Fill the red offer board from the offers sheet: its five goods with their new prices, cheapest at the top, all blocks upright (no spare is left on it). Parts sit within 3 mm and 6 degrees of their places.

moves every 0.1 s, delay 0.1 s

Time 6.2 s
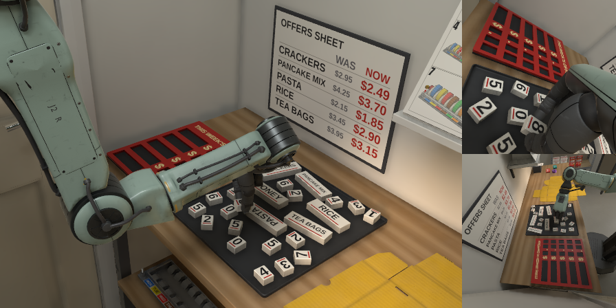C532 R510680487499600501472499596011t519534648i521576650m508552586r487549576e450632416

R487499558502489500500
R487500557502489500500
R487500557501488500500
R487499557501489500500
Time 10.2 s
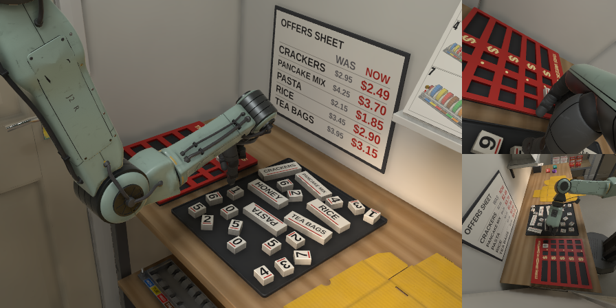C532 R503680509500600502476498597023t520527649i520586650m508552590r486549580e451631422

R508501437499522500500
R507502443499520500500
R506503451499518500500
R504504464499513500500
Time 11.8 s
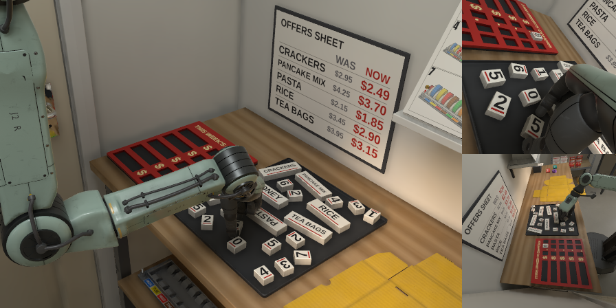C532 R507688473500600502524498597022t520527649i520585650m508552590r486549580e427633404

Ri500495500
R499499500t500504500i501495500
R500496500t500501500i500498500m500500499r500500499
R500492500m500500498r500500498
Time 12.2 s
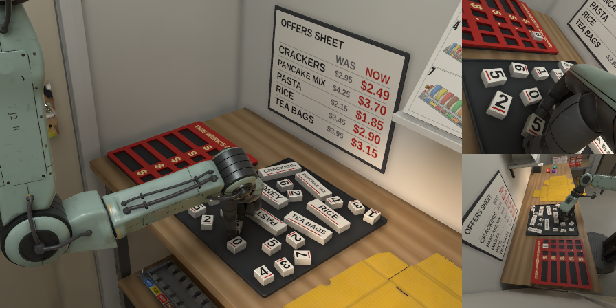C532 R507688473500600502524498597017t520531649i520581651m508552589r486549580e427633403

R500487500i500499499m500500497
R500484501500501500500t500504499i500496499r500500498
R500486505499502500500
R499491512500504500500
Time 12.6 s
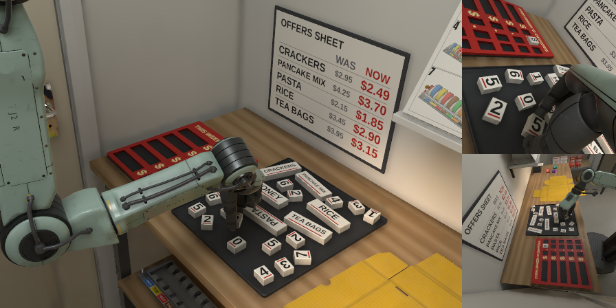C532 R507682473501600502525498597016t520531649i520581650m508552587r486549577e427633403

R498495524500507500500
R497497536500511500500
R497498546500514500500
R497499552501516500500
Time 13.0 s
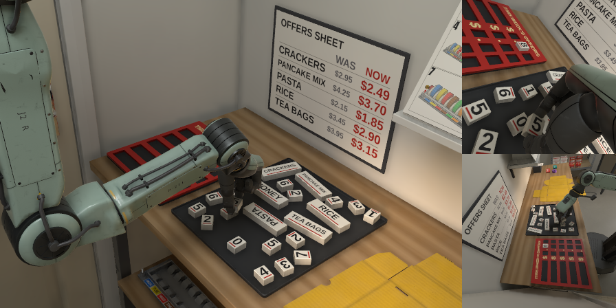C532 R507680486501600501538499592016t520531649i520581650m508552586r487549577e430633404

R496499555501517500500
R496500555501517499500
R496500555501516499500
R496500554501516500500
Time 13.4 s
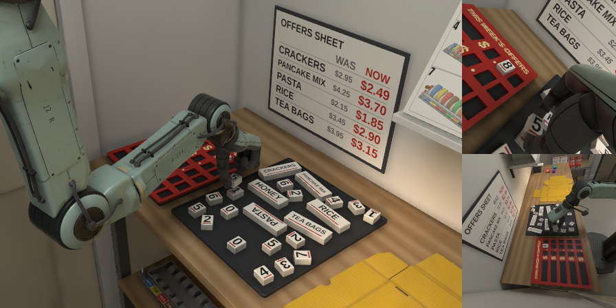C532 R506680510501600501560499580016t520531649i520581650m508552586r487549577e438633413

R497500549501515500500
R497501543501513499500
R498503532501510499500
R498504520501507500500
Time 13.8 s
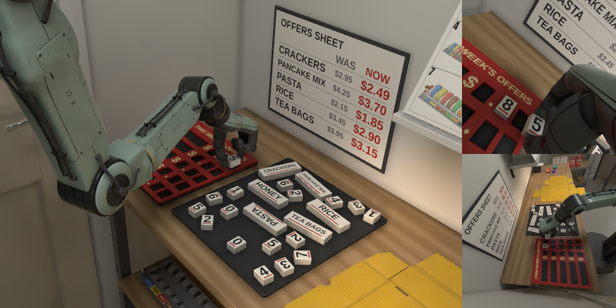C532 R506681531501600501576498565016t520531649i520581650m508552586r487549577e445630429

R499503509
hold
R501500500
hold
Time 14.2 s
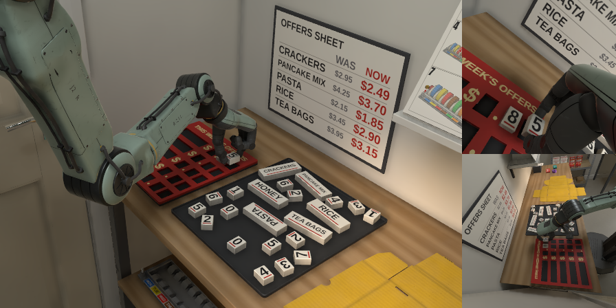C532 R505682535501600502579498562016t520531649i520581650m508552586r487549577e446629434

hold
R500504500
R500509499501500500500
R501509499
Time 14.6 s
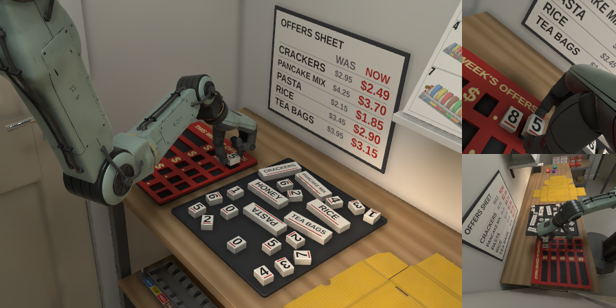C532 R505683535501600502579498562016t520531649i520581650m508552586r487549577e447629434

R501507500
R500504500
hold
hold
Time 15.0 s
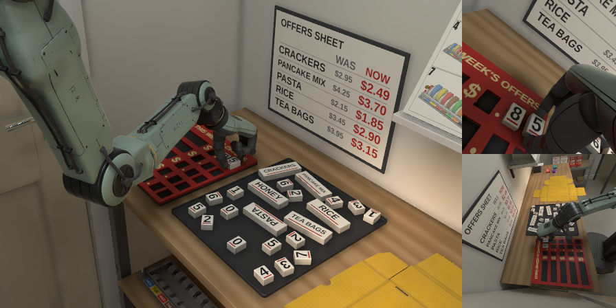C532 R506686535501600502579497562016t520531649i520581650m508552586r487549577e446629433

Rt500502500i500498500m500500499
Rt500501500i500499500
Rt500499500i500500499m500500501
Ri500501500m500500501
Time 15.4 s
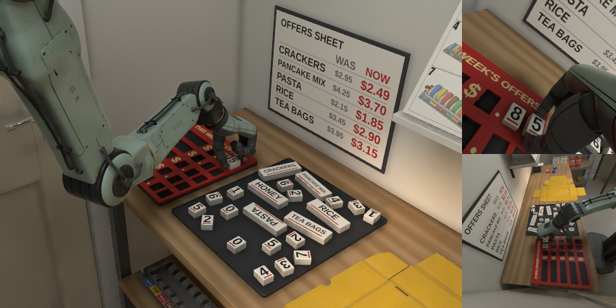C532 R506686535501600503579497562017t520531649i520581650m508552586r487549577e446629433

Rt500499500i500501500
Rt500498500i500501500
Rt500496500i500502500
Rt500495500i499503500
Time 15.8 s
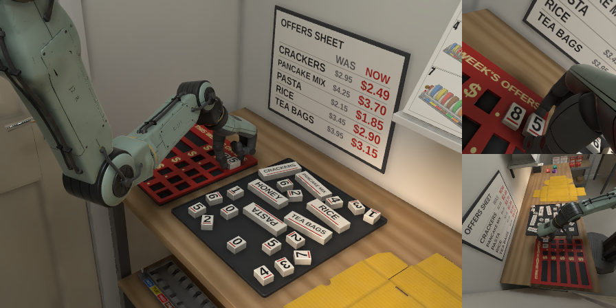C532 R506686535501600502579497562018t520530648i520583650m508552587r487549577e446629433

Rt500495500
Rt500495500
R500499500
R500494500
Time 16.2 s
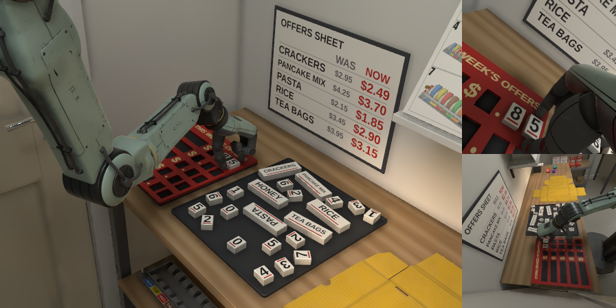C532 R506686535501600502579498562024t520525648i519585650m508552587r487549577e446629433

R500487500t500501501i500501500m500500501r500500501
R505487498t500503501m500500502r500500502
R512492495501501501500t500503500r500500502
R524496490503503503500r500500502
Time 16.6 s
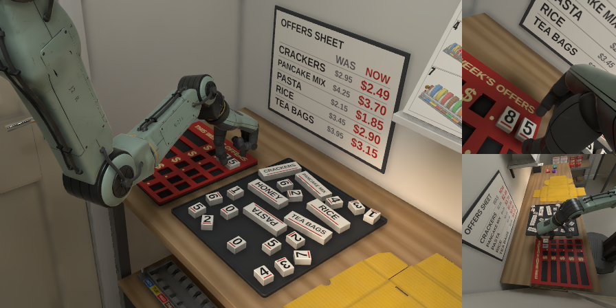C532 R507681534501600503579497561024t520526649i520586650m508552588r487549578e447629433

R537498485504504504500m499500501
R547499481506504504500i500499500
R552499478507504505500
R554500477507505505500
